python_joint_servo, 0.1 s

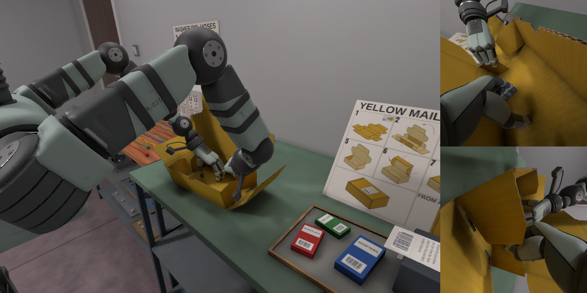R joints 121 1 -10 101 -52 10 -103, 550 -100 897, 60 7 -80, -5 100 5, 0, tips 19 38 103, 14 46 104, 5 38 53, -8 36 47. L joints 118 4 16 93 -18 -9 -64, 518 25 865, 4 0 -100, -33 94 -1, 53, tips 14 -5 104, 18 -71 105, 3 -71 105, -10 -72 102. Torso joints 727. Base. Camera 79 -575 1317, 58 70 -41, 75 -66 -6
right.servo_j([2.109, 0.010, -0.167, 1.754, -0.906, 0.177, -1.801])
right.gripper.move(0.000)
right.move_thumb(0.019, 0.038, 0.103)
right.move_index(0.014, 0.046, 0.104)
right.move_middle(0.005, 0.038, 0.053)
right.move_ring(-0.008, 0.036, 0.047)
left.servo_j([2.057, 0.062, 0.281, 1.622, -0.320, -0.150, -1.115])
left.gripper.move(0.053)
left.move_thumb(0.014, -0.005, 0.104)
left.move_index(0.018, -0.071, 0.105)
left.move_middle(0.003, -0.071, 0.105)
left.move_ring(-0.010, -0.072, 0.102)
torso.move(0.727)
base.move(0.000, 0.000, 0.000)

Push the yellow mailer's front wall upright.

right.servo_j([2.111, 0.019, -0.196, 1.732, -0.922, 0.104, -1.810])
right.move_thumb(0.021, 0.075, 0.075)
right.move_index(0.023, 0.008, 0.075)
left.servo_j([2.012, 0.079, 0.275, 1.609, -0.345, -0.130, -1.147])
left.gripper.move(0.038)
left.move_thumb(0.011, -0.015, 0.105)
left.move_index(0.018, -0.072, 0.105)
left.move_middle(0.004, -0.071, 0.105)
torso.move(0.726)
